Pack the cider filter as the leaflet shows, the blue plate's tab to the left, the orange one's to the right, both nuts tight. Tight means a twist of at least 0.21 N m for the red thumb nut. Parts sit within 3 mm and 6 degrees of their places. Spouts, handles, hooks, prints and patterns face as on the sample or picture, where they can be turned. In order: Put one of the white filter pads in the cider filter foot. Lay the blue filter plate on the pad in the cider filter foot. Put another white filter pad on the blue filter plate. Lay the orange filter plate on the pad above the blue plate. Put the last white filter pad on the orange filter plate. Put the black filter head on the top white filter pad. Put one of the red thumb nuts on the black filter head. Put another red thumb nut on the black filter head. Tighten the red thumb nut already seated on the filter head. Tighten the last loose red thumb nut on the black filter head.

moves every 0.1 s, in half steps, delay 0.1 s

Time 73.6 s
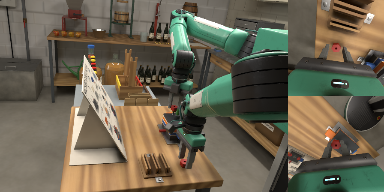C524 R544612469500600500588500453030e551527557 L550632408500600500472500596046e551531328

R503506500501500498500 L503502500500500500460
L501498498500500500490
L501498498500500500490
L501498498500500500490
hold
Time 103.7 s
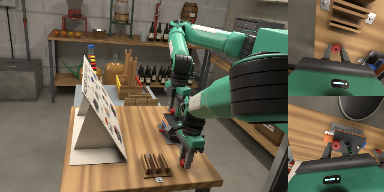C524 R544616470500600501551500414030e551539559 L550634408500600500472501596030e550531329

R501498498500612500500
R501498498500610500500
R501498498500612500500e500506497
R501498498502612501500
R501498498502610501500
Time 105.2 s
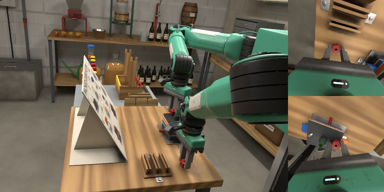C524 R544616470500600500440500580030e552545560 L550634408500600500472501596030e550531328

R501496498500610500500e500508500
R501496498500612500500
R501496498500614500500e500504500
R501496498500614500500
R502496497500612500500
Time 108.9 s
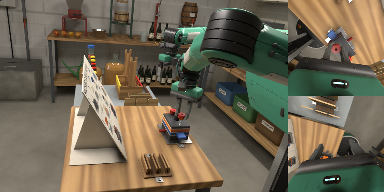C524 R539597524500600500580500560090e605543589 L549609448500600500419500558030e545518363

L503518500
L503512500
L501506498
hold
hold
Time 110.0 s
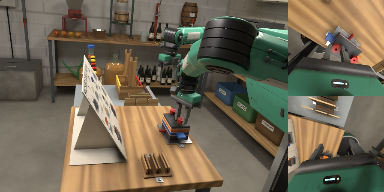C524 R539597524500600500580500560090e605543589 L549614448500600500446500584030e544522363

L501500498500622497500
L501500498500622497500e497518498
L501500498500622497500
L501500498498622499500e497516500
L501500498498624499500
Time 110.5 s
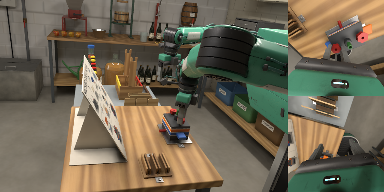C524 R539597524500600500580500560090e605543589 L549614448500600500550500587030e544526362

L501500498500624497500e499510502
L501500498498622496500
L501500498498622499500
L501500498500622497500e498512499
L503500500500622497500
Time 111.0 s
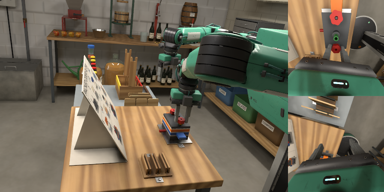C524 R539597524500600500580500560090e605543589 L549614448500600500600500494030e543529361

L503500500500624497500e499508502
L503500500500622497500
L503500500498624496500
L503500500498624496500e499510502
L503498500498622496500
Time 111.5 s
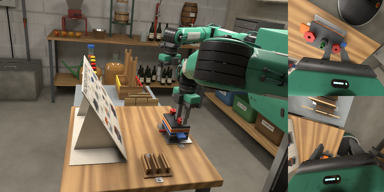C524 R539597524500600500580500560090e605543589 L549614448499600500538501408030e543531360

L503498500498622496500e499504504
L503498500498622496500
L503498500498622499500
L503498500498620499500e499506502
L503498500500608497500
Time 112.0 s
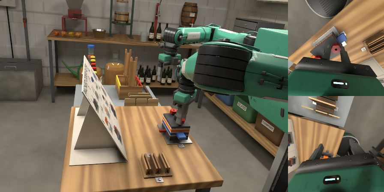C524 R539597524500600500580500560090e605543589 L549614448500600500435500424030e543533360

L503498500500586497500
L503498500498550499500e499504504
hold
hold
L503498500500500500500
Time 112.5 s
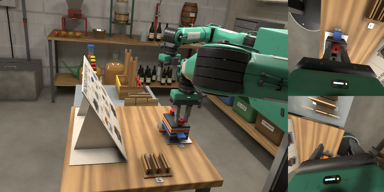C524 R539597524500600500580500560090e605542589 L549614448500600499403500477030e543533360

L503498500501500498510
L503498500501500498508
hold
hold
L502498497500496500500
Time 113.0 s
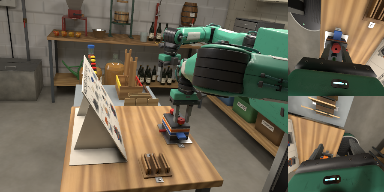C524 R539597524500600500580500560090e605542589 L549614448501600500403501478038e543534360

L502488497499482502500
L501478498499464502500e502482501
L503482500500434500500e502484501
L503490500500408503500e500492503
L501496498500396503500e500494503
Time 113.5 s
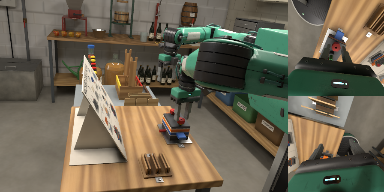C524 R539597524500600500580500560090e605543589 L549611448501600500417500445038e543531360

L501498498500392503500
L502500497500392503500
L504500498499394502500e500492503
L503498500500392500500
L503498500500392503500
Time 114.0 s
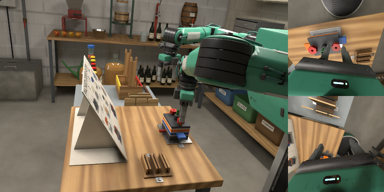C524 R539597524500600500580500560090e605543589 L549611448501600499498499400038e543529360

L501498498500394503500e501492506
L501498498500394503500
L501498498500392503500e501490506
L504498498499394502500
L502498497500392500500e502488504
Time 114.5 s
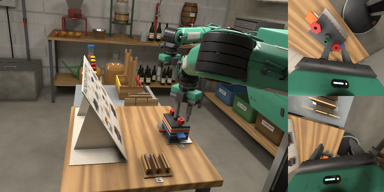C524 R539597524500600500580500560090e605542589 L549611448500600500582500442038e543527361

L501498498502392501500
L501498498500392503500
L503498500500392503500e501490508
L501498498499394502500
L502498497499394502500
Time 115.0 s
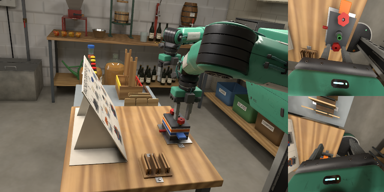C524 R539597524500600500580500560090e605543589 L549611448500600500593500536038e544524362

L502498497500394503500e502486507
L504498498500392503500
L503498500502394501500e504482508
L503500500502392501500
L501498498500392503500
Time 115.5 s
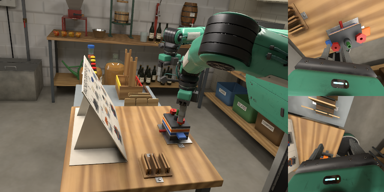C524 R539597524500600500580500560090e605543589 L549611448500600500524500597038e545520363

L501498498500392503500
L501498498500392503500e504482511
L501498498500392503500
L504498498502394501500e506478512
L504500498502396501500
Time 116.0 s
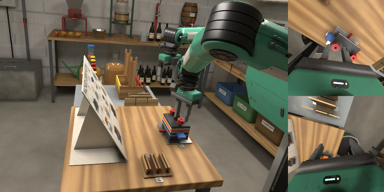C524 R539597524500600500580500560090e605543589 L549611448500600500433500574038e546515366

L502510497500418503500
L502520497499448502500
L502516497500474500500
hold
hold
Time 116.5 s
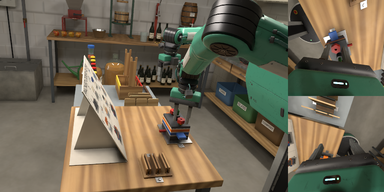C524 R539597524500600500580500560090e605543589 L549614448500600499404501529038e547513368

L502498497500500500462
hold
hold
hold
L501498498500506500500
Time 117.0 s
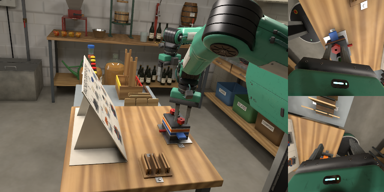C524 R539597524500600500580500560090e605543589 L549614448501600499404501529030e546513368

L501498498500540500500
L501498498500578500500e495518496
L503498500501600498500
L503498500500608497500e495520494
L503498500500612497500
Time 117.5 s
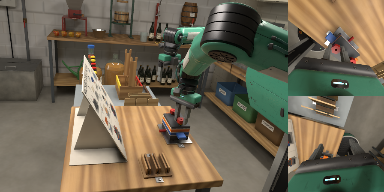C524 R539597524500600500580500560090e605543589 L549614448500600500435500576030e546516366

L503498500498612496500e495520494
L504498498498612496500
L504498498498610496500e495520496
L504498498498610496500
L504498498497610498500e496518499
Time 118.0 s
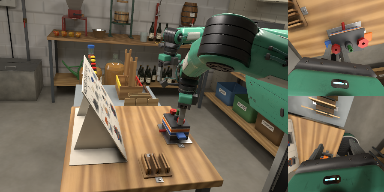C524 R539597524500600500580500560090e605543589 L549614448500600501530500595030e545521364

L502498497497610498500
L502498497497610498500e497512500
L502498497498612499500
L502498497498614499500e498512499
L502498497498610499500
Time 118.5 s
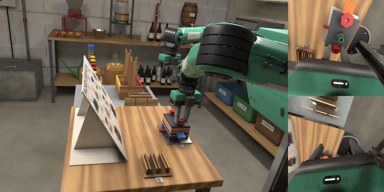C524 R539597524500600500580500560090e605542589 L549614448500600500597500526030e544525362

L502498497497612498500e498508499
L502498497497612498500
L502498497498612496500e498508499
L501498496498610496500
L501498496498612496500
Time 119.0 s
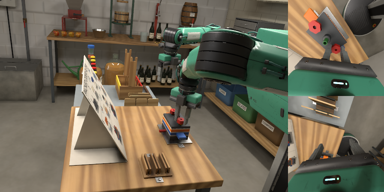C524 R539597524500600500580500560090e605543589 L549615448500600500573500432030e543527361

L501498496498612496500e498510499
L501498496498610496500
L501498498498610499500e499504502
L501498498498610499500
L501498498498608499500
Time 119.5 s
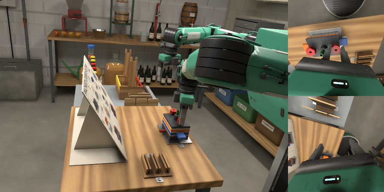C524 R539597524500600500580500560090e605543589 L549615448500600500482500402030e543530360

L501498498498598499500e499506504
L501498498498560499500
L501498498498522499500
hold
hold
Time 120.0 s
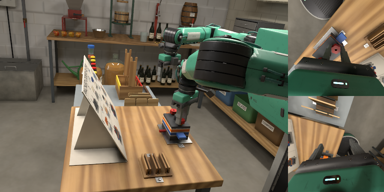C524 R539597524500600500580500560090e605543589 L549615448500600500432500427030e543531360

L501498498498500499510
L501498498498500499508
hold
hold
L504496498499496502500
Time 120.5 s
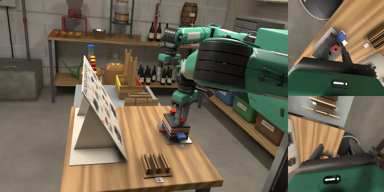C524 R539597524500600500580500560090e605543589 L549615448501600500432500427038e543531360

L504486498499482502500
L503478500502464501500
L501482498502432501500
L501492498500406503500e501490506
L501498498499394502500e501486508
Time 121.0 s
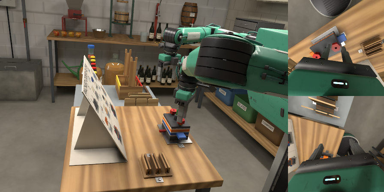C524 R539597524500600500580500560090e605543589 L549612448500600500462500407038e543529360

L503498500500390503500
L503498500500390503500
L502498497500390503500e502488504
L502498497502388501500
L501498498502390501500
